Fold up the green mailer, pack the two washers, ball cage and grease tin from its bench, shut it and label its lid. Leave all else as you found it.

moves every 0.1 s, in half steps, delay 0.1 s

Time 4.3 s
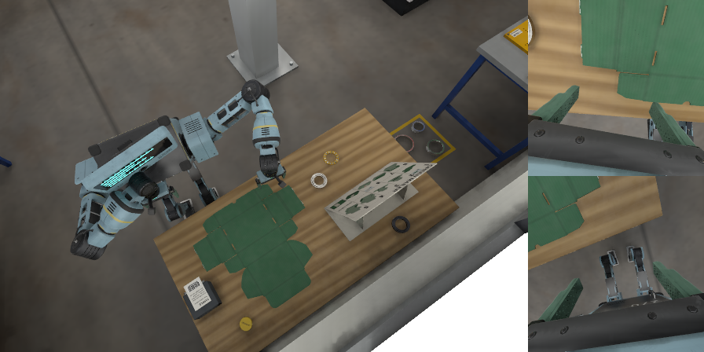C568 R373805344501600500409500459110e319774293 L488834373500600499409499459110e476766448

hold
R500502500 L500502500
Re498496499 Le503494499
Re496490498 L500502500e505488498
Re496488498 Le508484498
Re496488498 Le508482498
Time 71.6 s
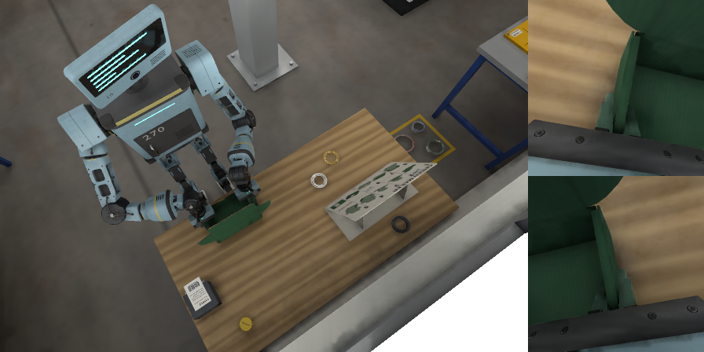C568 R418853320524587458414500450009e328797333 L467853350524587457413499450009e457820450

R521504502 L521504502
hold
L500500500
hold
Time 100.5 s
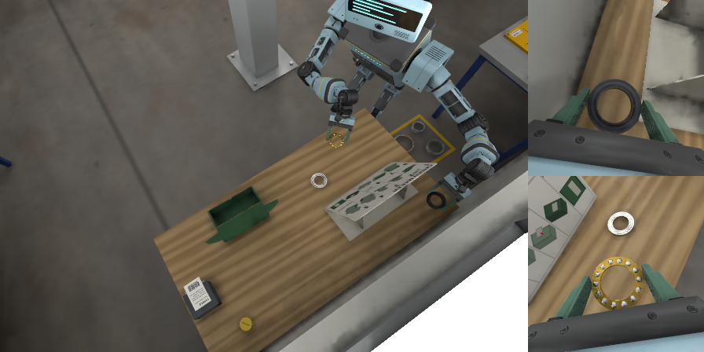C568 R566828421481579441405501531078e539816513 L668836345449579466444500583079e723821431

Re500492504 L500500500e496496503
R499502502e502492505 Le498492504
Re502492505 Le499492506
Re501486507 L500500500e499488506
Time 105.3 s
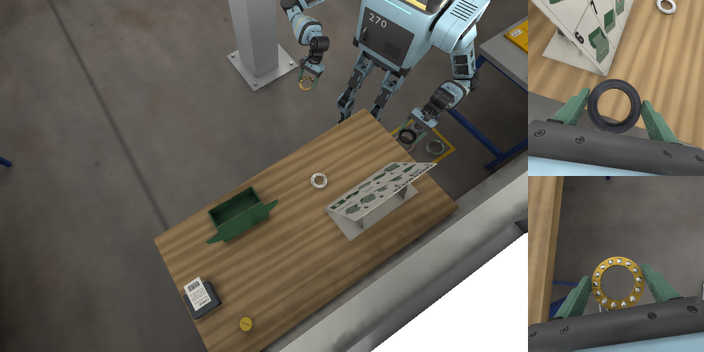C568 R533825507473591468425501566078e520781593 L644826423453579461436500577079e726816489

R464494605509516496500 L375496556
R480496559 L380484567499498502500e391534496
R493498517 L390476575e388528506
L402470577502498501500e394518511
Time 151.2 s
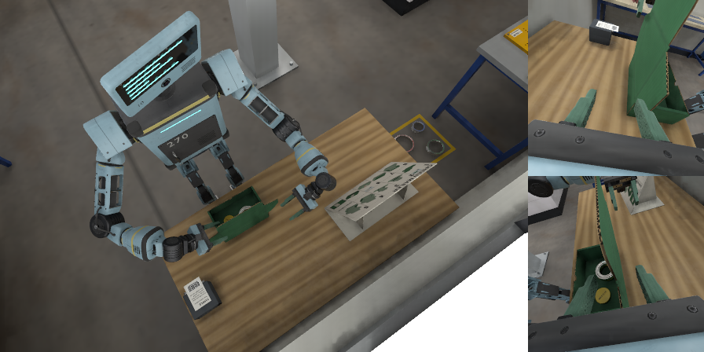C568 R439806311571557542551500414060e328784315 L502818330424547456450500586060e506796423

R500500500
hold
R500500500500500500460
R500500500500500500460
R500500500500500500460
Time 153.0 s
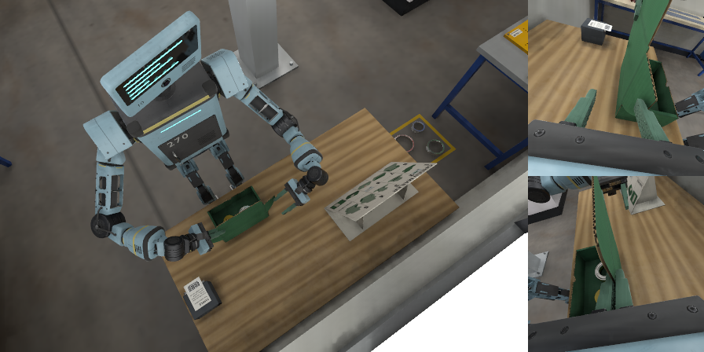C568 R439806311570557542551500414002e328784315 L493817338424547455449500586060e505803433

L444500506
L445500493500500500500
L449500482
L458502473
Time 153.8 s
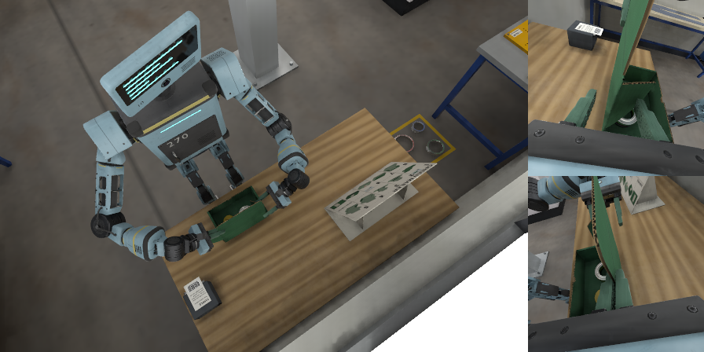C568 R439806311570557542551500414002e329784315 L474818334424547456450500586060e498808432

hold
L501500498
hold
R500500500500500500540 L500500500500500500460
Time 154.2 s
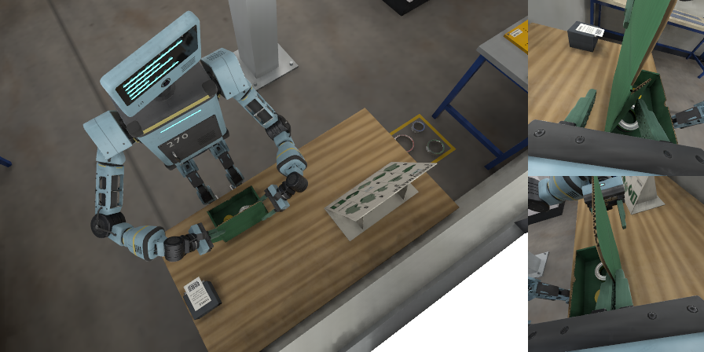C568 R439806311570557542551500414002e329784315 L473818331424547456450500586060e497808430

R500500500500500500540 L500500500500500500460
R500500500500500500540 L501500498500500500460
R500500500500500500538 L501502498500498500469
hold
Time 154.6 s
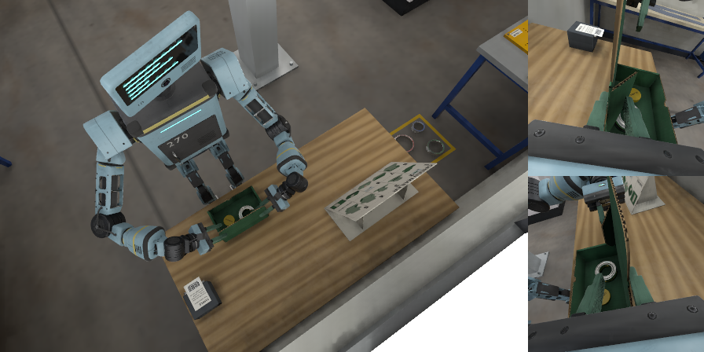C568 R439806311570557542551500414044e329784315 L473818331424547456450500586018e497808430

hold
R496496495
R473478479
R451458460 L503500499500500500497
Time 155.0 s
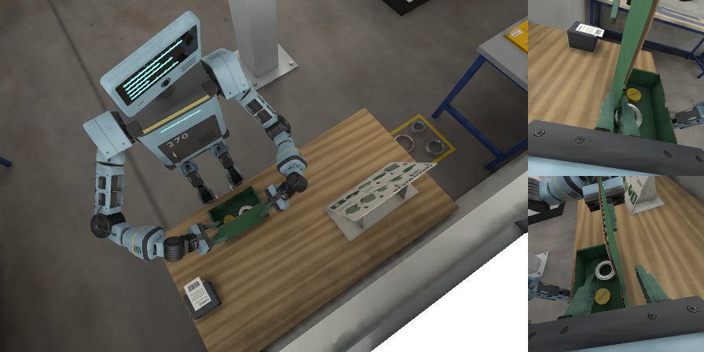C568 R438805310570557542551500414060e328784315 L473818331424547456450500586008e497808430

R452452445e473466490
R470460438
R502478433
R525504436
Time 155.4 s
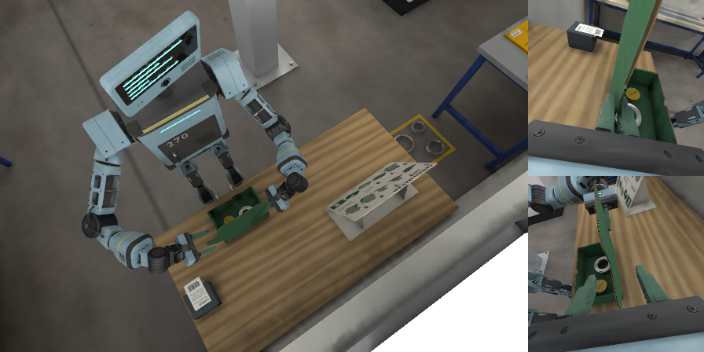C568 R430795298571557542551500414060e324778313 L473818331423547456450499587007e497808430

R517548455503500495500
R496590478507502488500
R483606489509502487500
R486590492507500488500
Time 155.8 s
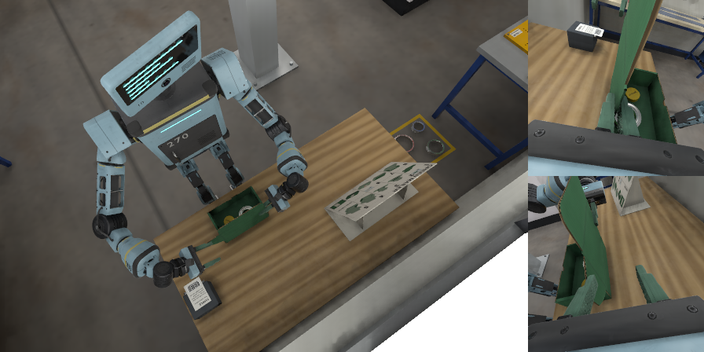C568 R432808290574551544551500414060e331782314 L473818331423547456450499587007e497808430

R494552506e497522514
R497518523e482506508
R489500537e463504510
R482500550e454506514
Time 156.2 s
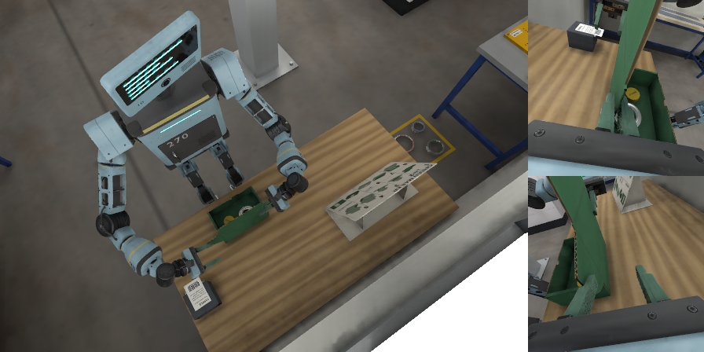C568 R430817292576547545551500414060e330788317 L473818331423547456450499587007e497808430

R486500556e456506515
R494500558e464506512 L501500498
R506500556e476506510
R517500552e492506507
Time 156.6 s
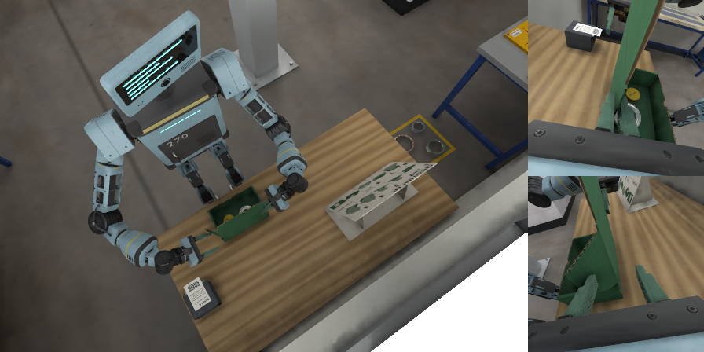C568 R428817305576547544550500414060e320790321 L473818332423547458452500588007e498808429

R530498546e507508504
R537498540e520510501
R542500527501500498500e528508499
R545500517501500498500
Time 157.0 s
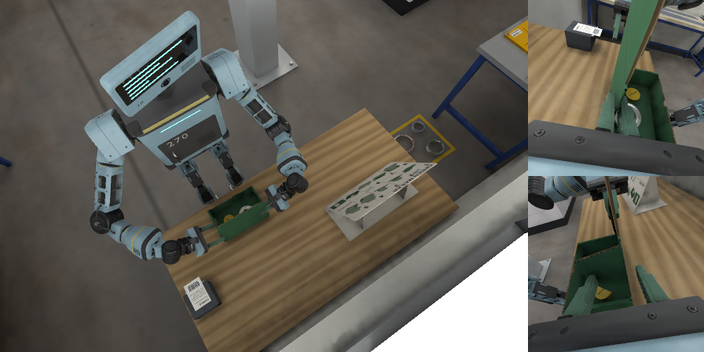C568 R434817313576547545551500414060e322791321 L473818332423547457451499587007e498808429

R542504507
R538506502
R522504498
hold
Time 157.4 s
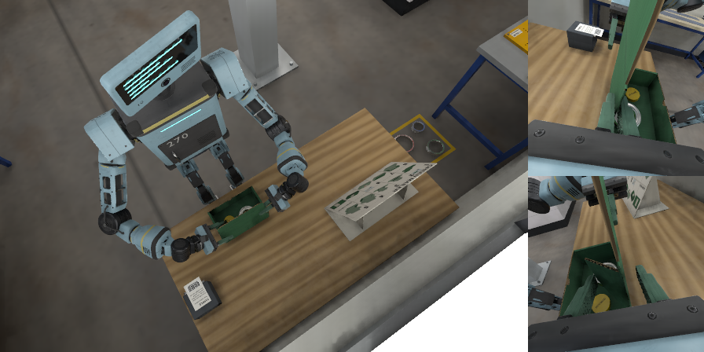C568 R443818314576547545551500414060e330793321 L473818331423547456450499587007e497808430

R501500498
hold
R501500498500500500460 L498500499498498499540
R500500500500500500460 L498500499498498499540
R500498500500502500460 L500500500500498500540
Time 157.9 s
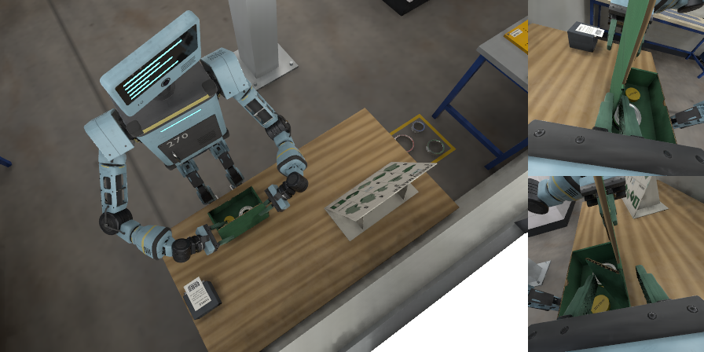C568 R443818314576547545551500414060e330793321 L473818331424547455450500586018e497808430

R500500500 L500502500500500500540
R500500500500500500500 L498502499500500500529
R501500498500500500461 L498500499
hold
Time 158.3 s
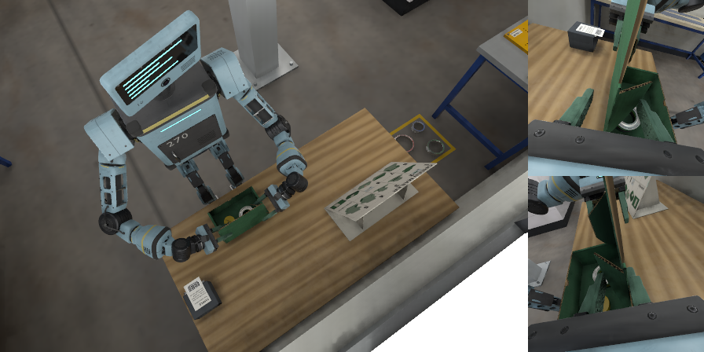C568 R443818314576547545551500414018e330793321 L473818331424547455449500586069e497808430

hold
hold
hold
L504500502
L509498516
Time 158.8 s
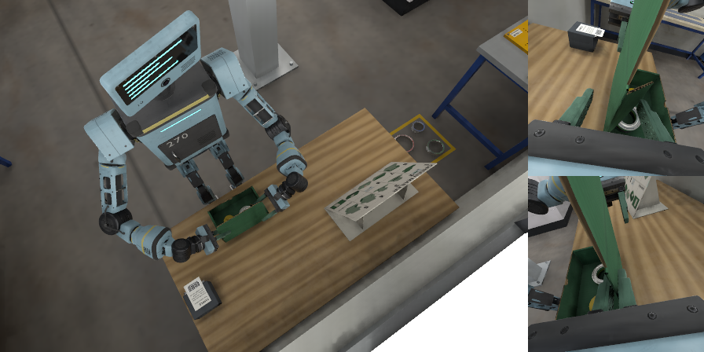C568 R443818314576547545551500414008e330793321 L473818332424547455449500586068e497808430

L517494532
L526496537
L535498532
L545500526
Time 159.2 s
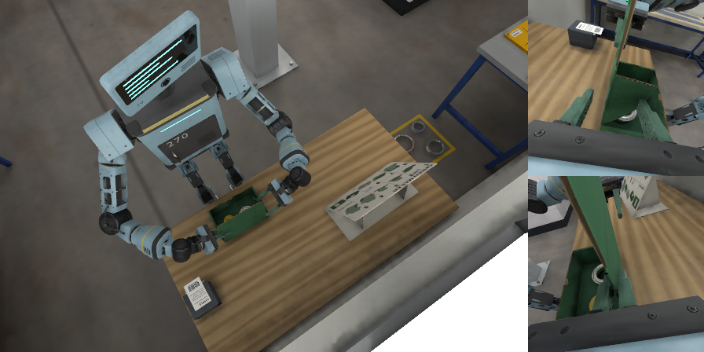C568 R443818314576547545551500414008e330793321 L478817338424547455449500586068e499808435

L550496518502500496500
L547470493513500480500
L542444468525500461500
L540434455531502451500
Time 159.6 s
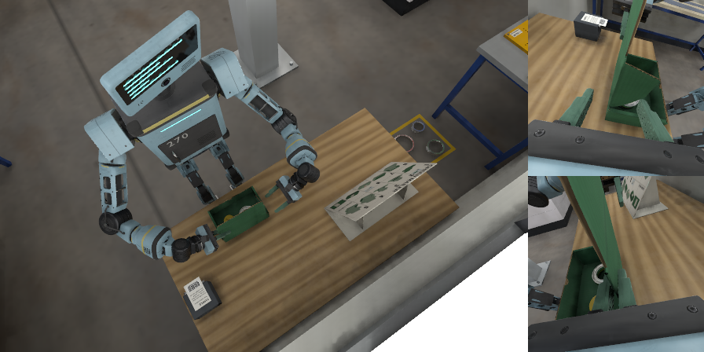C568 R443818314576547545551500414008e330793321 L488813339429557458449500586068e505804436

L532436453532502449500
L517440455531500446500
L502446458531500446500e503402409
L481456458532500449500e495394411
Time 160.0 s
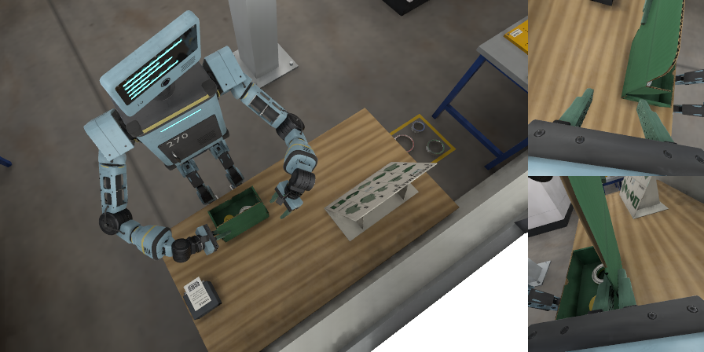C568 R443818314576547545551500414008e330793321 L493799329459588476450500586068e511784416

L466466457531500451500e480392414
L445476455525500457500e461400416
L428480452518500467500e441420420
L415488452511500479500e428452427
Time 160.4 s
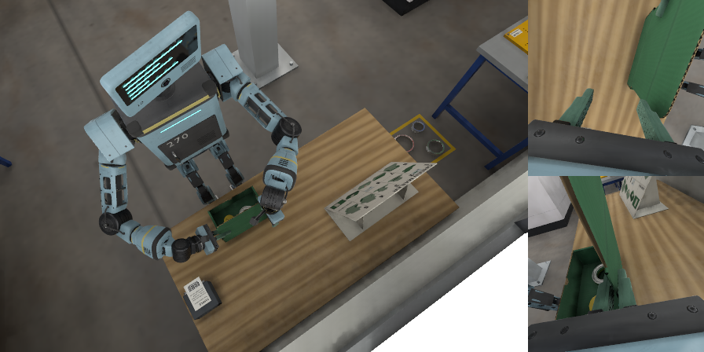C568 R443818314576547545551500414008e330793320 L484793319493600496449500586068e506761397

L407494453506500489500e420474437
L405500453e420486446
L408498460e425486458
L432502491e467500482
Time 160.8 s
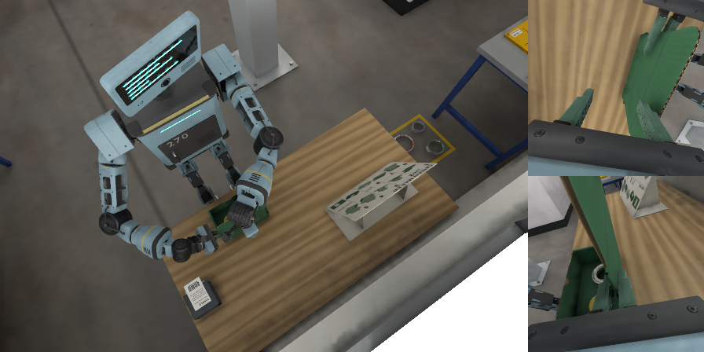C568 R443818314576547545551500414008e330793320 L463791309500600500449500586068e489753382

L462500525e514506508
L478510541e533508518
L479518539e527512517
R502500496 L482528533502502501500
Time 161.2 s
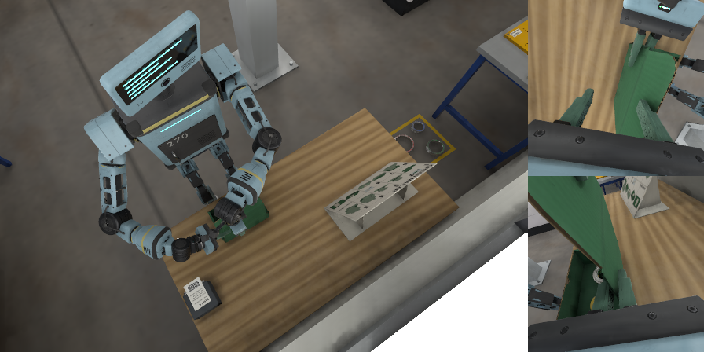C568 R443818314576547545552499414009e330793321 L454792314501600499449501586068e488753382

L486538526
L491540518
L497536510
L501522503
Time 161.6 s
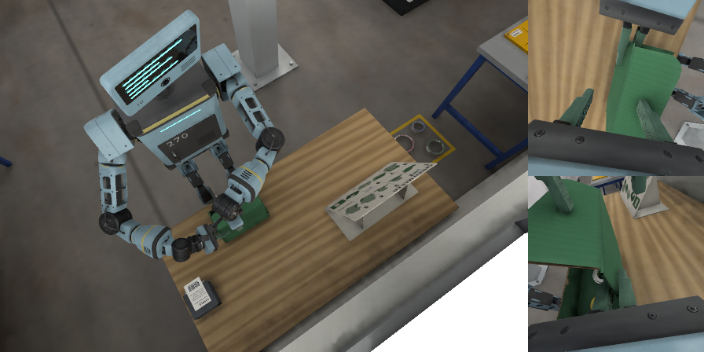C568 R443818314576547545551499414009e330793321 L451798319500600501449499586069e491758384

hold
L502506501
hold
R501500498502502501540
R501500498502502501540
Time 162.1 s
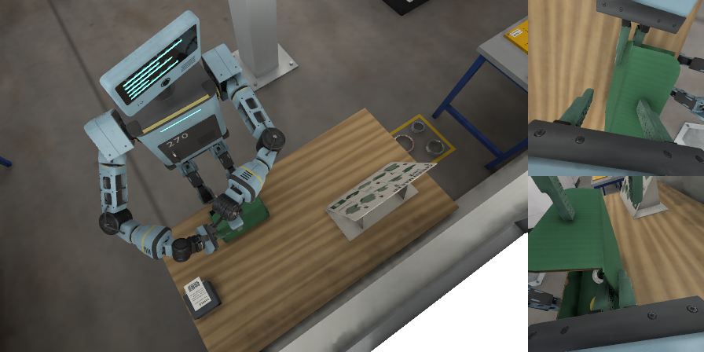C568 R443818314576547545551499414011e330793321 L451799319500600500449500586068e491759384

R501500498502502501540
R500500500500500500534
R500500500500500500500
hold
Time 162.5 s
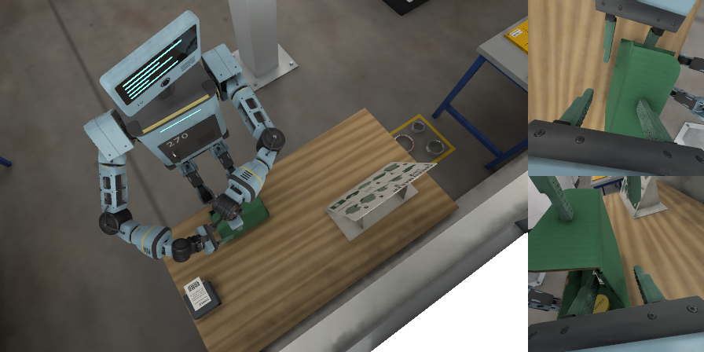C568 R443818314576547545551500414060e330793321 L451799319500600500449499586069e491759384

R498500499
R482496499
R464494499
R456496493
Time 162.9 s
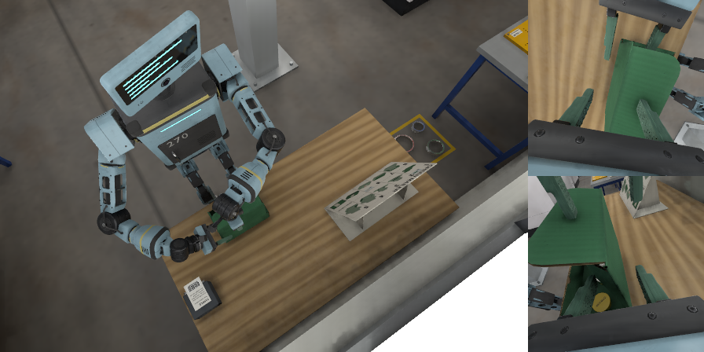C568 R440817314576547545551500414060e329793321 L451799319500600500449499586069e491759384

R457500484
R457502475
R462506461
R484526441498500504500
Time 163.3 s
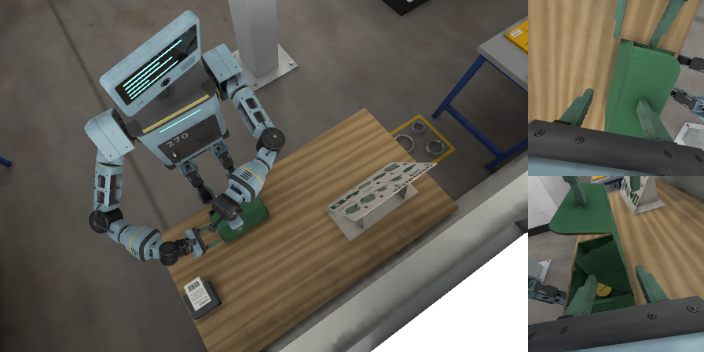C568 R430818310576547545551500414060e321791322 L451799319500600500449499586069e491759384

R508552425495500509500
R529568429494498511500e575502483
R538576446494500511500e584502488
R549580476495500509500e581512501
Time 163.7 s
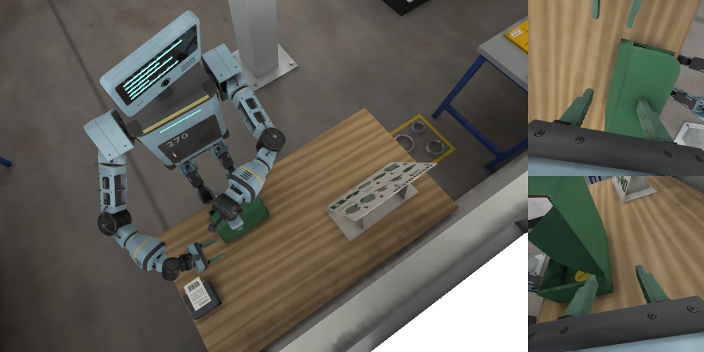C568 R433829295573552544551500414060e330791320 L451799319500600501449499586069e491759384

R560576507494500508500e576518511
R562576538e559524518
R555560550496502503500e541524522
R528538540e514520516
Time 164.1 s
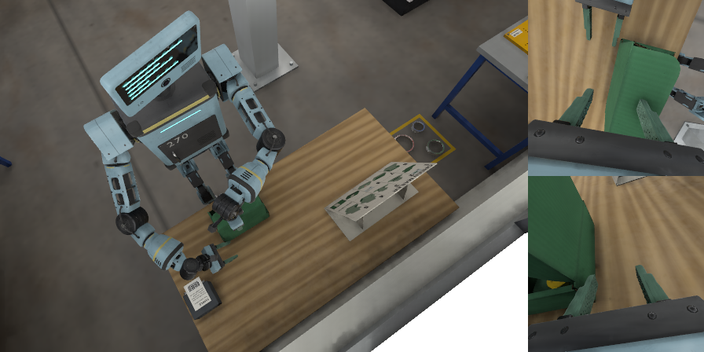C568 R445845298571556542551500414060e346795321 L451799319500600500449499586069e491759384

R504512522
R494502511
hold
hold
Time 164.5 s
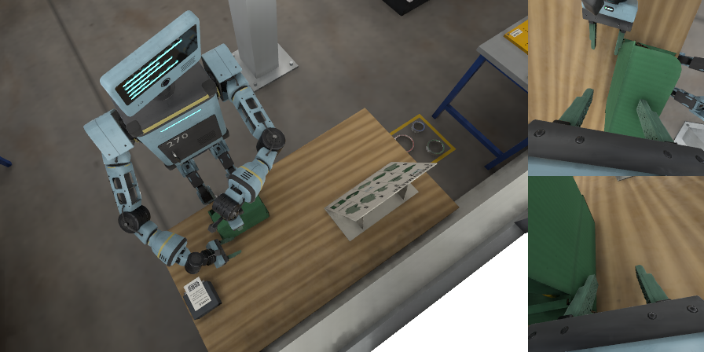C568 R447848302571557541550500414059e347798323 L451799319500600501450499586069e491759384

hold
L493502517498502499500
R501502503500502500500 L483502536e522498514
L476506549498502499500e527492517
R501500503500502500500 L472512553e523502517
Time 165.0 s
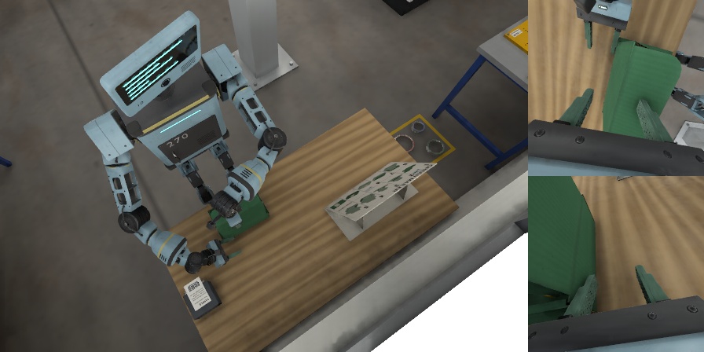C568 R447848302571557541550500413060e347798323 L449799323500600500450499587068e493759386

L469532558e518524517
L466550559e513536518
L469566554
L476570544
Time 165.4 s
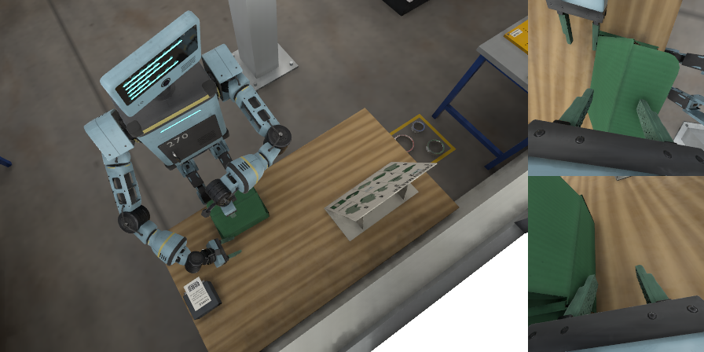C568 R447848302571557540549500413060e347798324 L442807337500600500451500587069e498765391

L486572526
L494566511
L503556499
L508546489499500497500
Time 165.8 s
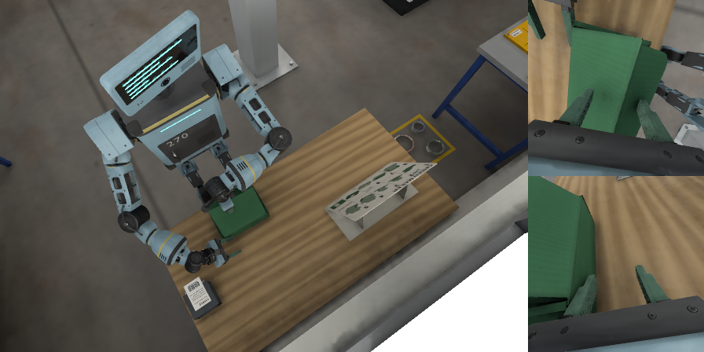C568 R447848302571557540549500413060e347798324 L438820343499600501451499587069e498772393

L513538480
L515530476
L509518487
L505510496
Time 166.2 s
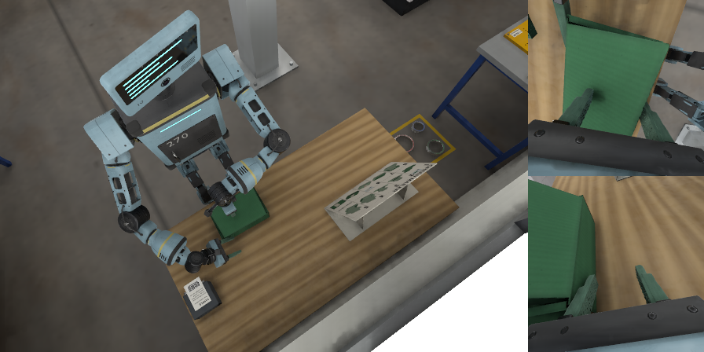C568 R447848302572557540549500413059e347798324 L440828341500600502451498587070e496775393

L499508502
L497512505
L497514505
L496516507
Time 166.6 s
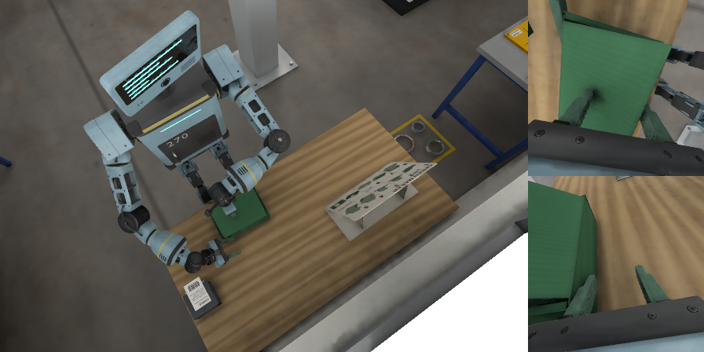C568 R447848302571557540549500413059e347798324 L439829341500600500451500587069e496776394

L495520509
L495522509
L496522507
L497522505
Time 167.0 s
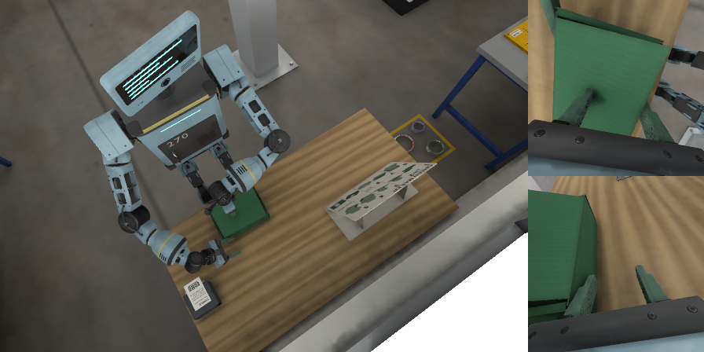C568 R447848302571557541549500413060e347798324 L438833343501600499451501587070e496778395

L497524505
L498526504
L499524502
L500522500505500503506
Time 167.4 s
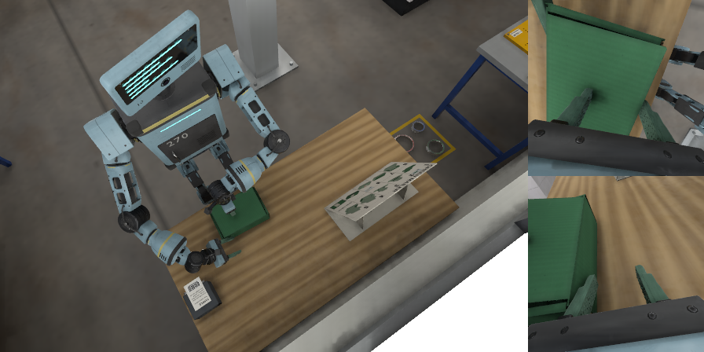C568 R447848302571557540549500413059e347798324 L438836344502600498451503587072e496779396

L501518498
hold
hold
hold
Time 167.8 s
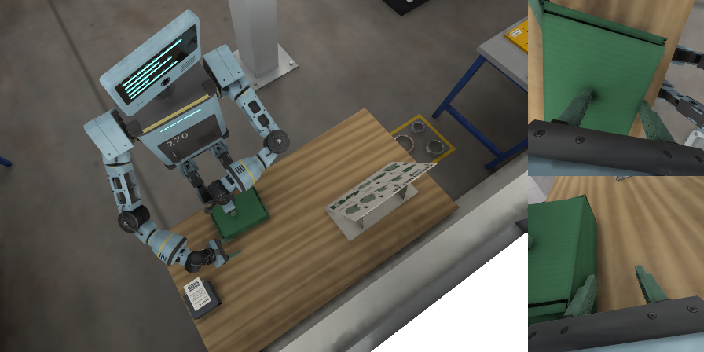C568 R447848302571557540549500413059e347798324 L438837344503600497451504587072e496780396

hold
R487474486500500500491 L520480501506500510490
R473448470 L542450507504500514500
R468434462 L574450510500498513460e566472547
R470434468 L589466516496498516460e573476566
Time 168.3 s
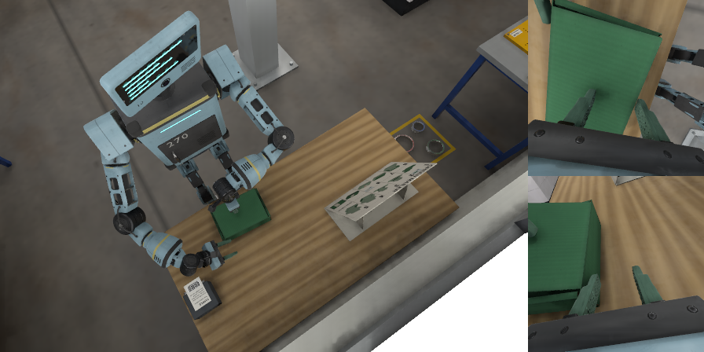C568 R443841298571557540549500413050e343796322 L443831345497600497452501588055e501778399

R484426480 L600478517493498517460
R496422491 L602480516491498516466
R501452498 L601482518491500516500
R500486500 L599484519491500516500
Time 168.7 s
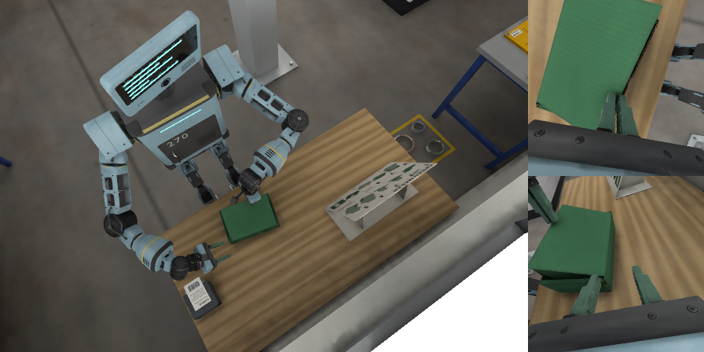C568 R440825295571557540549500413050e337789317 L464825349485598491451500587000e516774415

L596484520491500516500
L588484518491500516500
L555490511494500511500
hold
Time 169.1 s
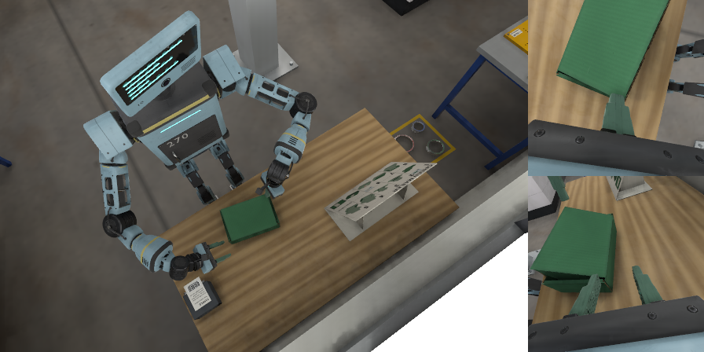C568 R440824295571557540549500413050e337789317 L484822353473595485451500587000e525771433

hold
hold
L500500500
hold
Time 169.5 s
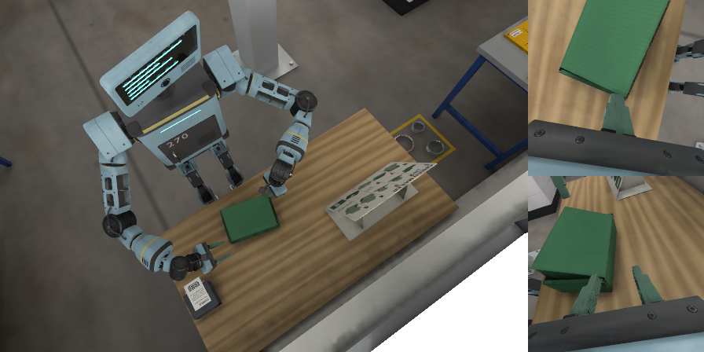C568 R440824295571557540549500413050e337789317 L484822353473595485451500587000e525771435

hold
R501502503
hold
hold
hold
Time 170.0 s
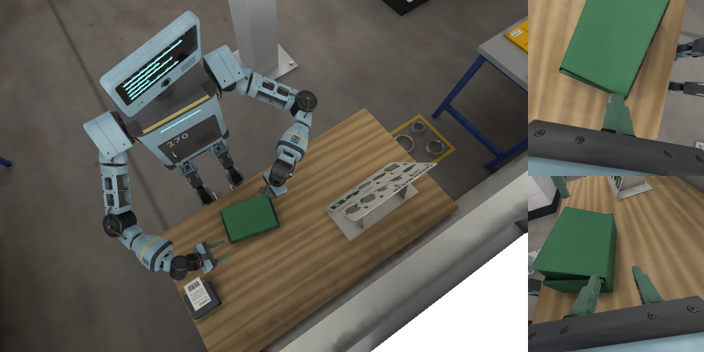C568 R440824295571557540549500413050e337789317 L485822353473595485451500587000e525771435

B496498500
B485493500
B471487500
B462484500
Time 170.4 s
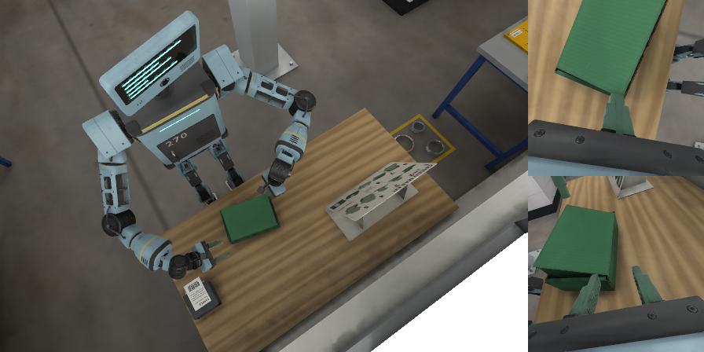C568 R437825297571557541549500413050e335789319 L482822355472595485451499587000e523771436

B463484500
B473488500
B488495500
hold
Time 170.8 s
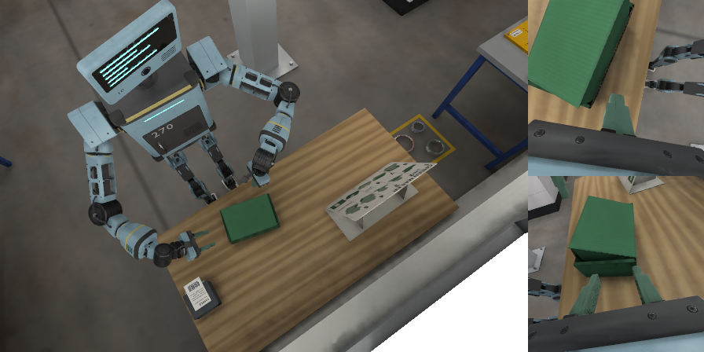C568 R422824307572557540549499413050e321789328 L467821365473595485451500587000e509771445

hold
hold
hold
hold
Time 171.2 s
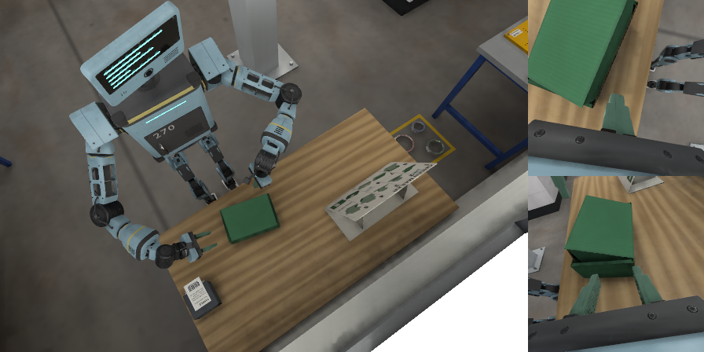C568 R424824306571557540549500413050e321789328 L469822364473595485451500587000e509771445

hold
hold
hold
hold
